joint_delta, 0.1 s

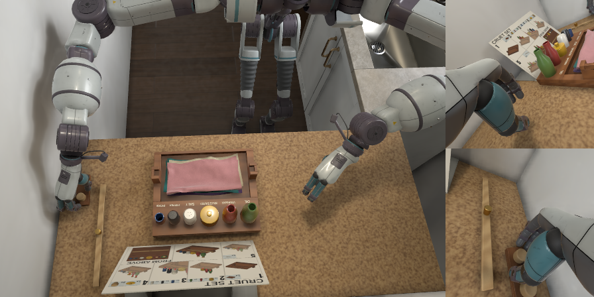R joints 69 83 -46 87 64 -54 39, 703 -735 36, 1 1 -100, 88 -47 1, 47, tips 21 24 153, 30 91 155, 6 92 154. L joints 133 50 -113 121 49 -33 57, 710 41 132, 23 -19 -95, -72 62 -30, 40, tips 21 -28 153, 30 -88 155, 6 -88 154. Torso joints 436. Base. Camera 1051 -296 1214, -41 4 -91, 2 100 3

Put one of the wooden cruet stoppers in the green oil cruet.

R499500500500499502501491t500503500i500495500m500495500 L500500500500500500500501t500500500i500501500m500500500 B500500500
